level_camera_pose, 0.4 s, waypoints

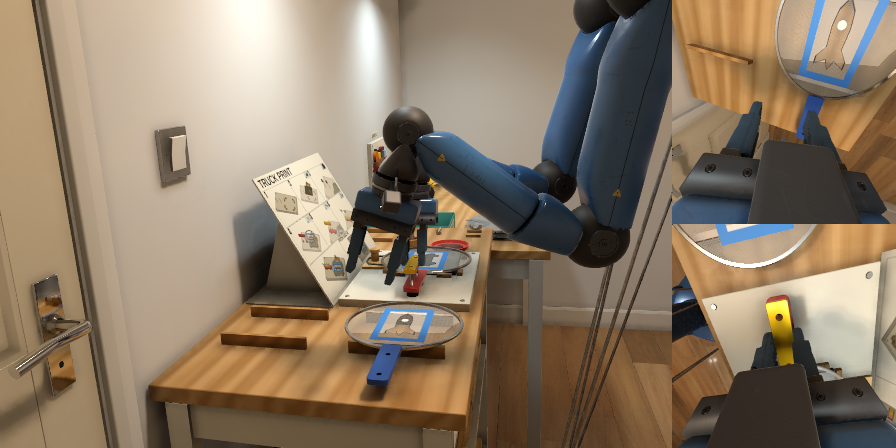R 134 360 1175, -5 99 -15, -96 0 29, 23. L 37 292 912, -29 96 3, 92 29 -28, 54. Base. Camera 443, -1 23 97, 100 6 0
R534590544495599485404500529023 L509573478471596503592529472054 B500500500

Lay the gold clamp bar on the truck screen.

R534591544495599485404499529000
